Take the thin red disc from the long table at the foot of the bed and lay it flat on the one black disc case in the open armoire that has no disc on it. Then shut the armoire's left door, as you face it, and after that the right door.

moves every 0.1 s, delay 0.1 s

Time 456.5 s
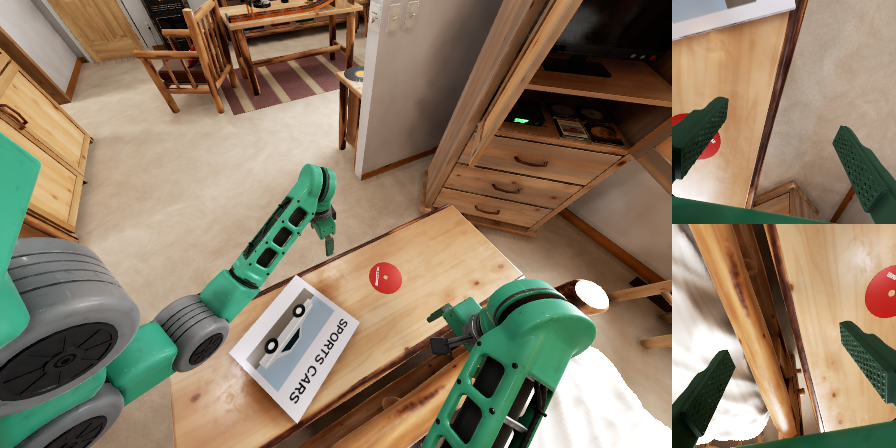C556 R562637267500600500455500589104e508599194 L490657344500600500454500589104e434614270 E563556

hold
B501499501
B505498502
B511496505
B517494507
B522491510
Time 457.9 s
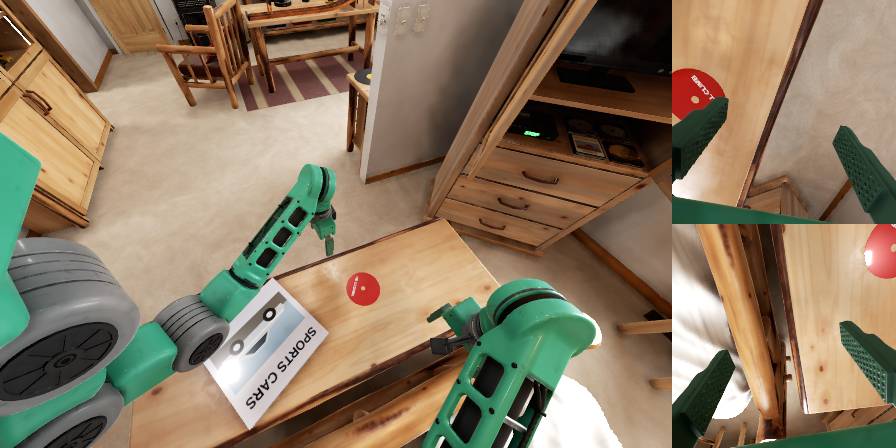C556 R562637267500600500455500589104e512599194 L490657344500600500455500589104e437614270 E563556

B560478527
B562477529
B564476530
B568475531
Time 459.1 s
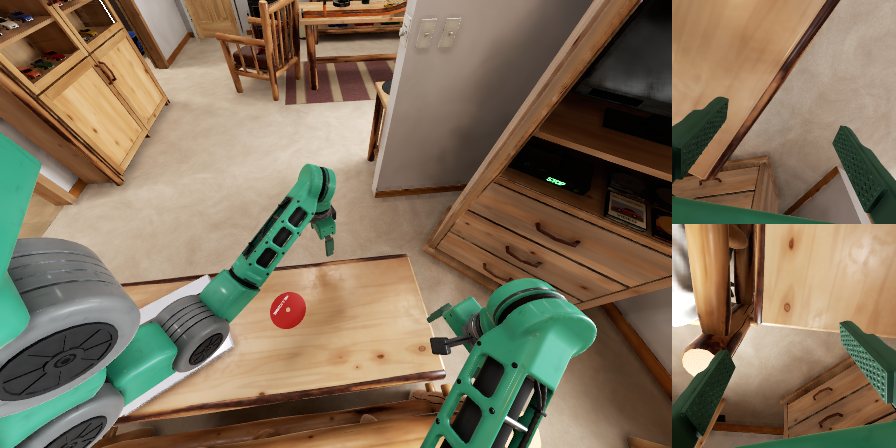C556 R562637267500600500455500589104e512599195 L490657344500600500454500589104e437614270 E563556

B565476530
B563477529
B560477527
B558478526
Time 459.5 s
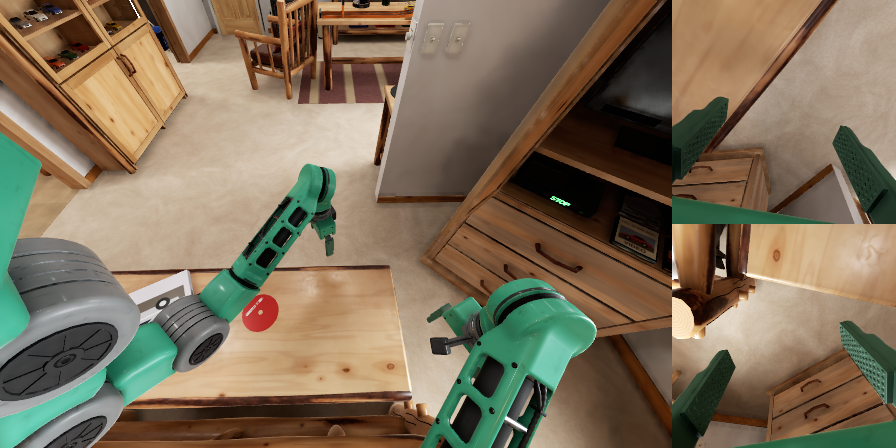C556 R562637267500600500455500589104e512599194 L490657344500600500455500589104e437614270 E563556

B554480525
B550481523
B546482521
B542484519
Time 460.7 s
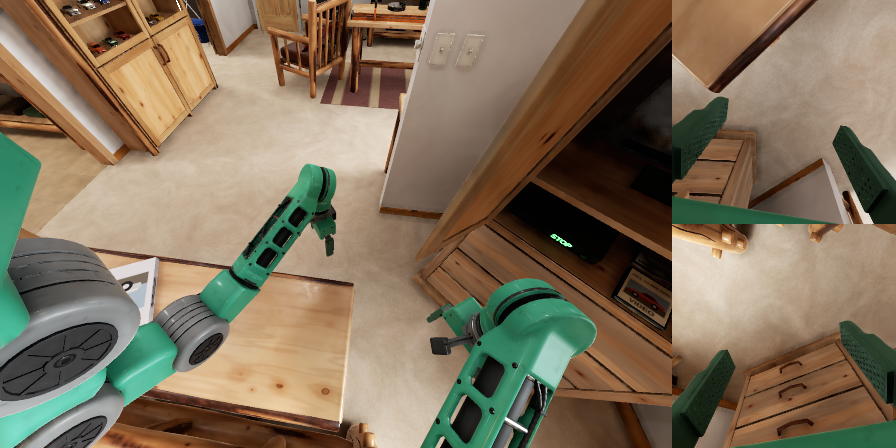C556 R563637267500600500455500589104e508599194 L490657344500600500454500589104e434614270 E563556

hold
hold
hold
hold
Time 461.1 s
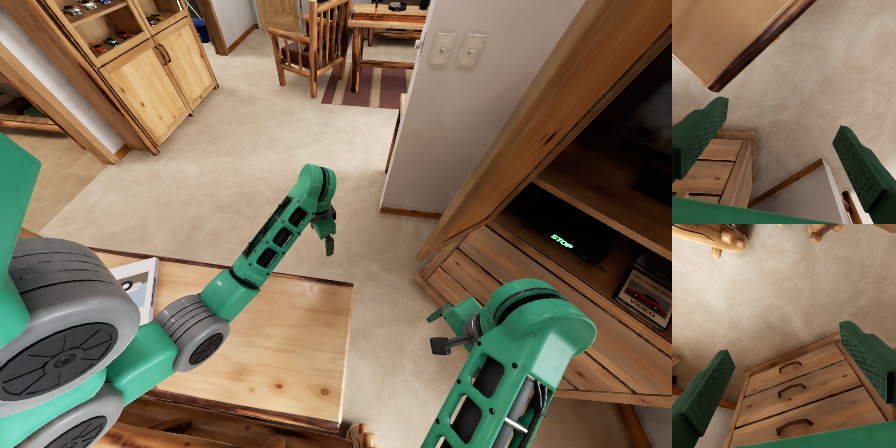C556 R562637267500600500455500589104e508599194 L490657344500600500455500589104e434614270 E563556

R500502500 L500502500
R500508500e500508500 L500508500e500508500
R500517500e500516500 L500517500e500516500
R500524500e500523500 L500525499e500522500
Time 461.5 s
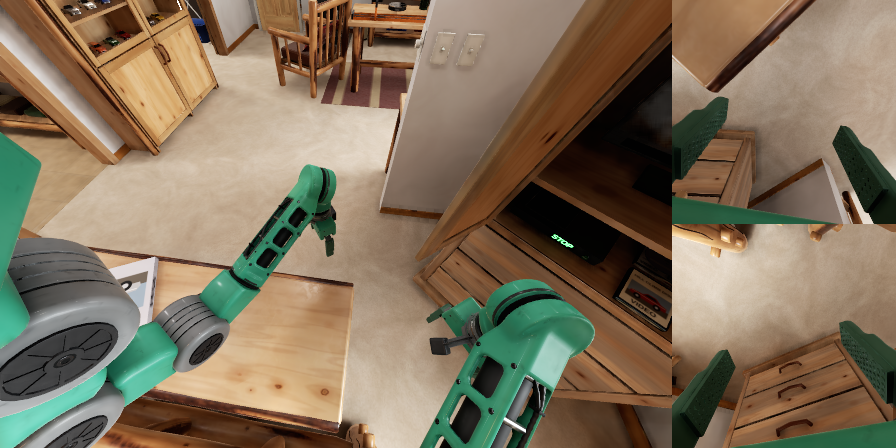C556 R562638267500600500455500589104e508599194 L490658344500600500455500589104e434615270 E563556

R500527500e500525500 L500527500e500525499
R500526500e500525500 L500526500e500525500
R500524500e500524500 L500524500e500524500
R500523500e500524500 L500523500e500523500
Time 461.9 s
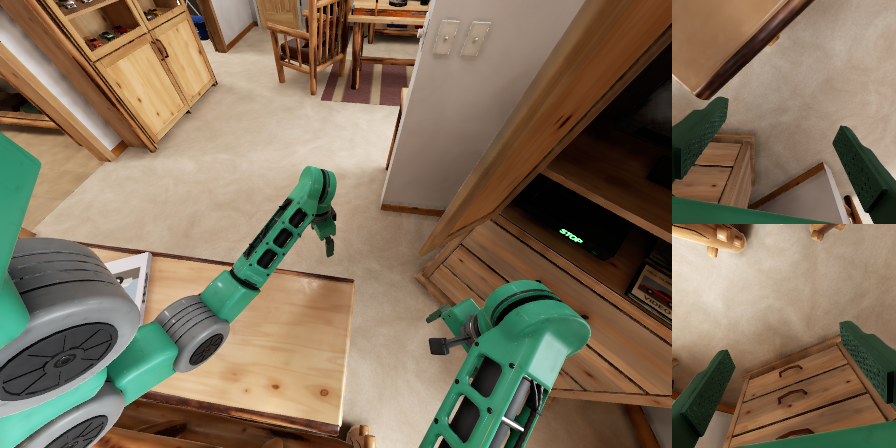C556 R562639267500600500455500589104e508600194 L490659344500600500454500589104e434615270 E563556

R500521500e500522500 L500521500e500523500
R500515500e500518500 L500515500e501520501
R500506500
hold
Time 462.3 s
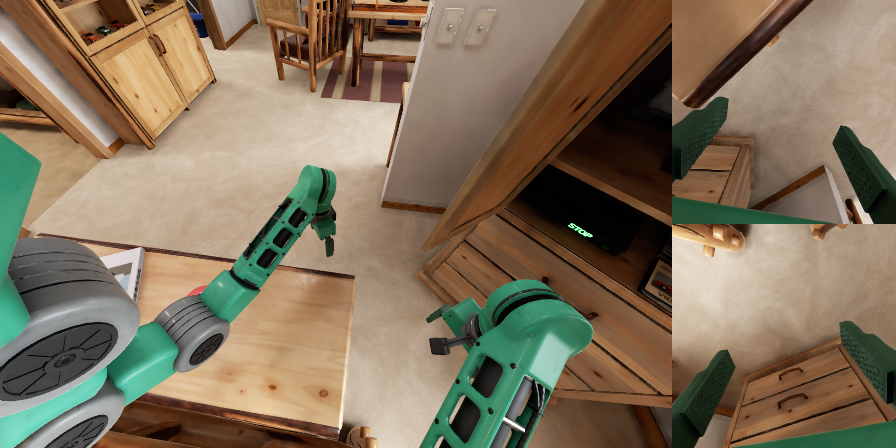C556 R562637267500600500455500589104e508599194 L490657344500600500454500589104e434615270 E563556

hold
hold
hold
R501501500500499500460 L499501500500500500460
R505501501499497497460 L495501498500500500460
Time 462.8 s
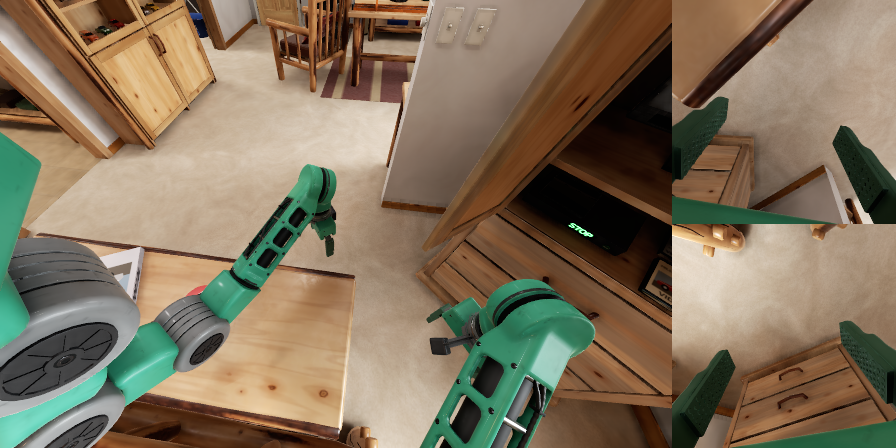C556 R562637267500600500455500589104e508599194 L490657344500600500455500589104e434615270 E563556

R512501502498493493460 L489501495499499501460
R522501503497487488500 L480502490499498502500
R532501505496480483460 L471503486499498502460
R542499508494475477460 L462504481498497502460
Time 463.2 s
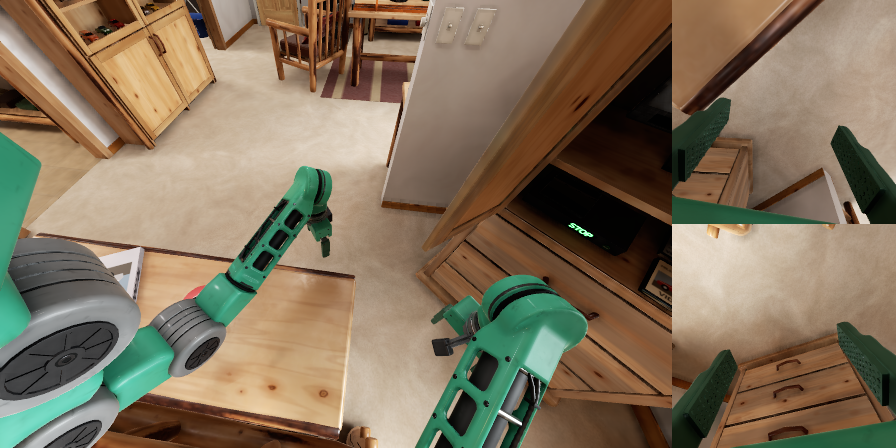C556 R569638268512599498444509582091e508600195 L484658341499600499453500588092e430615265 E563556

R548496512493471474460 L457504478498497503460
R551492516492469472460 L455504478498497504460
R551489518492469472460e498506500 L455504478497497504460e486504470
R550486521491469472465 L454504477497496504460
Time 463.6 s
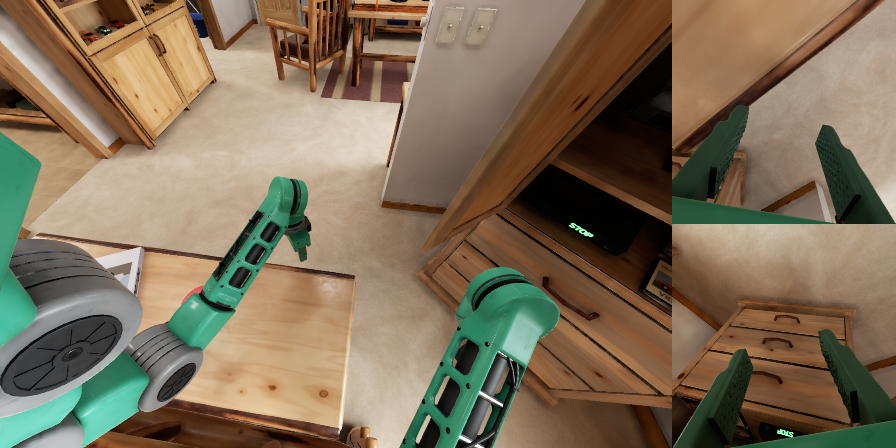C556 R588636273546589500424540552055e508602197 L467659332495600497450500586056e423614253 E563556

R548484524491469472500 L455504477497496503500
R547481527490469471500 L455503477497497503500
R545481528490469471500 L454504477497497504500
R540481528490470470500 L455504477498497504500
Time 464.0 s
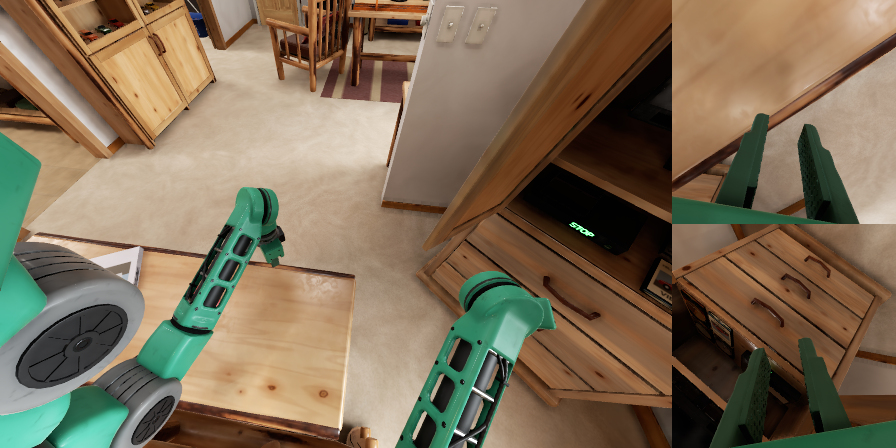C556 R607629283573567515432572512025e509604197 L449660323492599493446501584021e420613239 E563556

R536480528490471470500 L454504477498496504500
R530482527489472470500 L454505477497496504500
R526483526489472469500 L455505478497497504500
R519485525489473467500 L455504478498497504500
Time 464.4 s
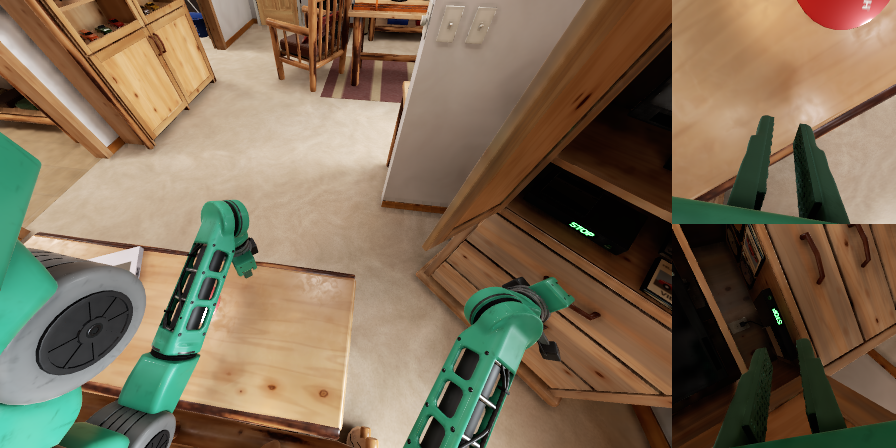C556 R621621294584538539469592478025e511608195 L430661314488599490441501581020e425614227 E563556

R512487522490474467500 L455504477498497504500
R505490519490476467500 L456505478498497504500
R499492517490477466500 L458506479497497503500
R491495514491478464500 L460507481498497503500
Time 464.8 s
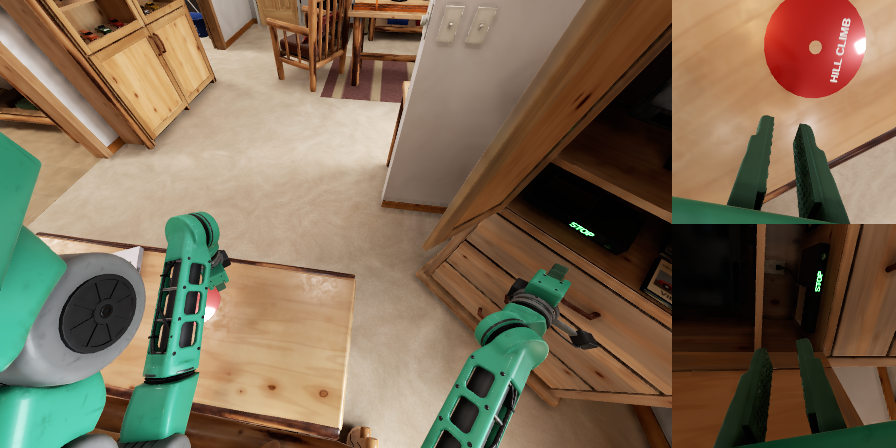C556 R626616303577509564522590461025e514609193 L412663305484598487438501578020e438613221 E563556

R484499510492479464500 L461508482498498503500
R475504506493480463500 L462509482498498503500
R469506504494481463500 L463509482498498503500
R465511501495483464500 L466509484499498503500
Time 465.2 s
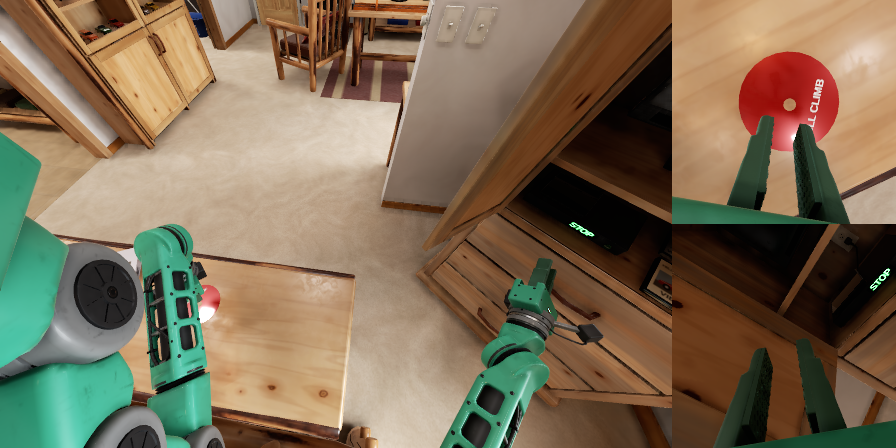C556 R618616307554484583572561466025e516611191 L397666297482597483435501576020e452614224 E563556

R465510500497485468500 L469508485499499503500
R471510498498488475500 L476506489499499502500
R479506498500492482500 L483504493
R489504499500496490500 L491502497
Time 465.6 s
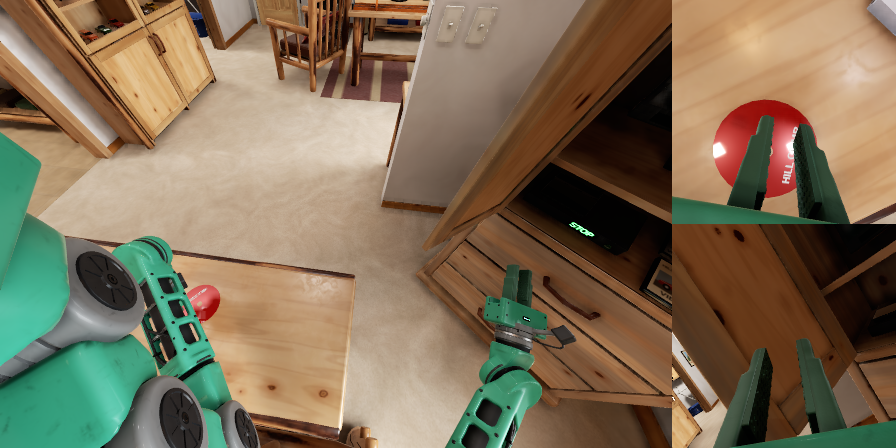C556 R606620307528471592595525479025e518615190 L386669292480596482434500575020e458616231 E563556

Le501518502
L499500500500500501500
L500500500
hold
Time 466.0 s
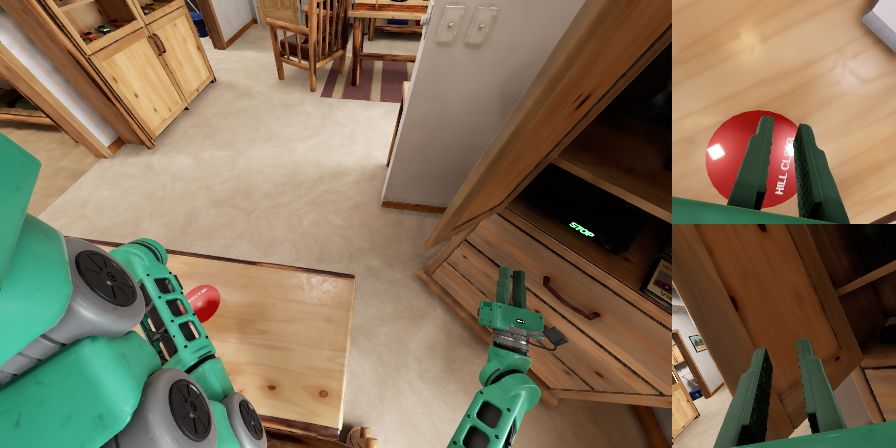C556 R604621307524470592596520481025e518615190 L385669291479596482434500575020e459616231 E563556

R497501500500499499500 L501502501
R494502499500498496500 L503505503
R488505498500497491500e501500500 L506510507e493507496
R481508497501496487500e501498500 L509515510e489511495
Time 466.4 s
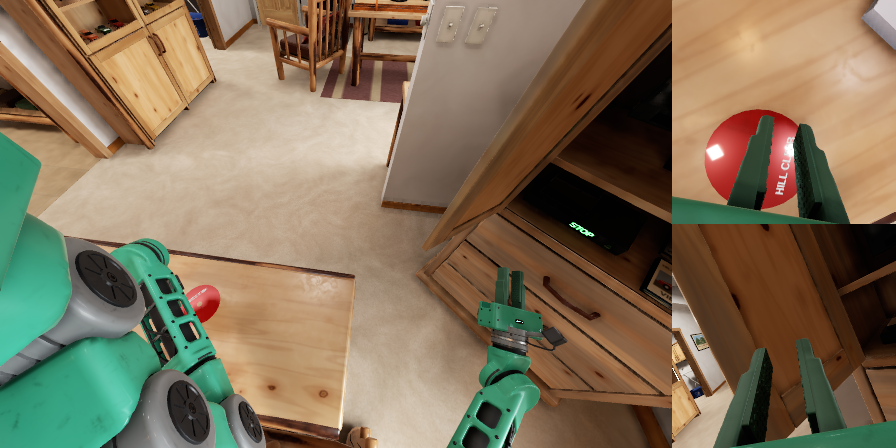C556 R602621307522469593597516483025e519615190 L385670292479596482434500575020e457617230 E563556

R474512497501495484500 L509517511
R471513497501494481500 L507516508
R469513496501493480500 L505513505
R469514495501493480500 L505510502
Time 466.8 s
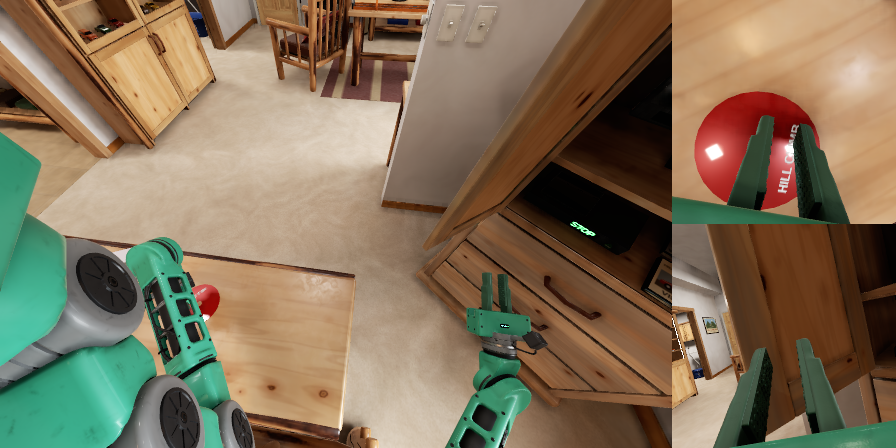C556 R592625305507465593599493490025e519616189 L388676296479596482434500575020e454619228 E563556

R468515494502494480500 L509506501
R468516493502494480500 L518504499501501499500
R468517493502493480500 L532504498
R469517492502493480500 L544504497501501498500
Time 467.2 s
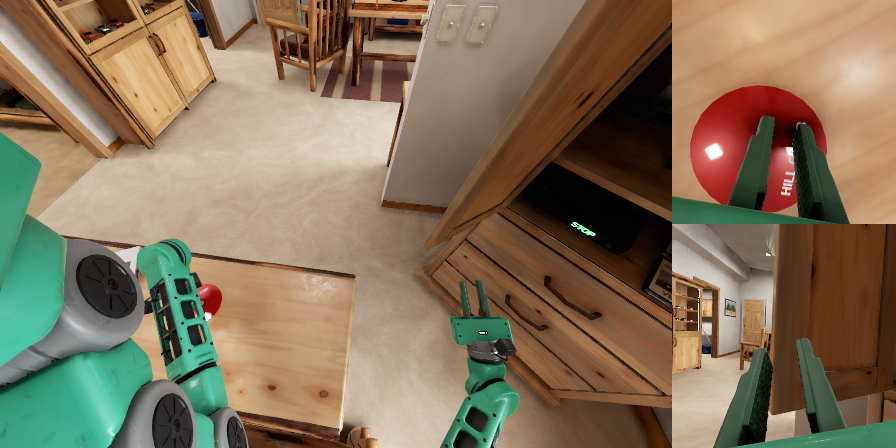C556 R579631303489463592594466497025e519618189 L393678296479596483434499575020e451617222 E563556

R469519491503493480500 L550504497501502498500
R468520491503493481500 L552504496501502497500
R468520490503493481500 L554504496501502497500
R469521490503493481500 L555504496501502497500
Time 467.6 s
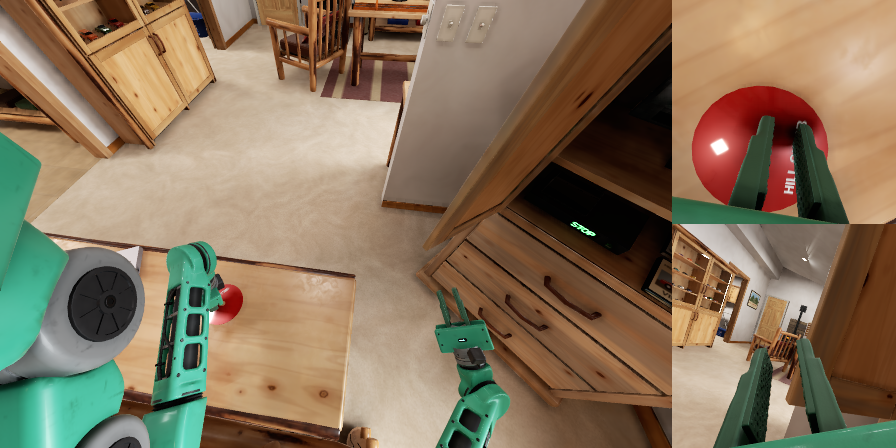C556 R566639300471465589581441503025e519620189 L413678296480597485436499577019e433612211 E563556

R470522489503493480500 L555504496
R470523489503493480500 L555504496501501497500
R471523488504493481500 L555504497501502497500
R471524487504492481500 L555504496501502497500
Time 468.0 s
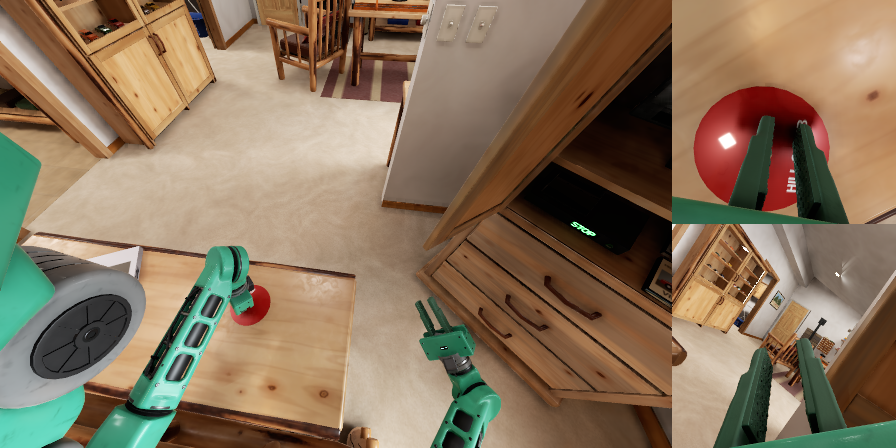C556 R553648295454472584561421507025e518621189 L434678295482598487438499578019e407614218 E563556

R473524487504492481500 L554504496501501497500
R474525486504492481500 L555504497501501497500
R475526485504492482500 L554504497500502497500
R475527484504491482500 L554504497500502498500
